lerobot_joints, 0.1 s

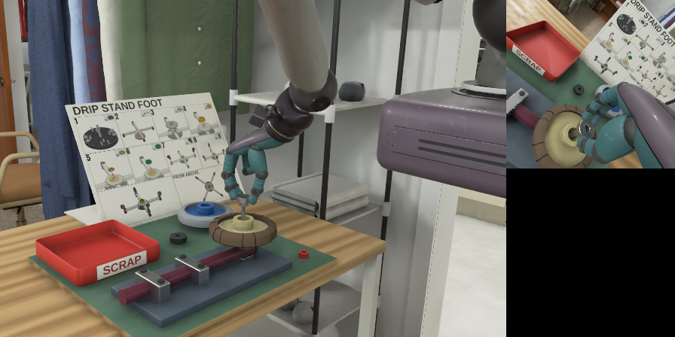R joints -51 69 -48 126 -29 -50 64, 474 60 154, 5 1 -100, 99 15 5, 22, tips 15 27 124, 23 63 125, 7 64 125, -11 43 56, -22 42 51. Torso joints 886. Camera -184 664 447, 70 -66 -26, -68 -73 3
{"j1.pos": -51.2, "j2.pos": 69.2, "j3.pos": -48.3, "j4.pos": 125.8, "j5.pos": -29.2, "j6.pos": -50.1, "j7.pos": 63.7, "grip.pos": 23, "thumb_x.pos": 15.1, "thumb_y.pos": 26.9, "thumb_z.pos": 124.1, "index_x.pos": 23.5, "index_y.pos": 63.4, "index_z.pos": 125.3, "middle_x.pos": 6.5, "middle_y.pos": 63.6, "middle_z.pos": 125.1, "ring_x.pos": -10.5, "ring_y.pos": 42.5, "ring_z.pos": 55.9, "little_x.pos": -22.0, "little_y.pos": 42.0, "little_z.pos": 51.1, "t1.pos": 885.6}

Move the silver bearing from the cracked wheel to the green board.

{"j1.pos": -49.3, "j2.pos": 65.5, "j3.pos": -50.7, "j4.pos": 126.3, "j5.pos": -34.6, "j6.pos": -49.7, "j7.pos": 64.3, "grip.pos": 8, "thumb_x.pos": 15.4, "thumb_y.pos": 39.8, "thumb_z.pos": 121.0, "index_x.pos": 22.5, "index_y.pos": 56.9, "index_z.pos": 123.5, "middle_x.pos": 6.3, "middle_y.pos": 57.5, "middle_z.pos": 122.6, "ring_x.pos": -10.8, "ring_y.pos": 42.8, "ring_z.pos": 55.5, "little_x.pos": -21.5, "little_y.pos": 41.6, "little_z.pos": 51.4, "t1.pos": 886.2}
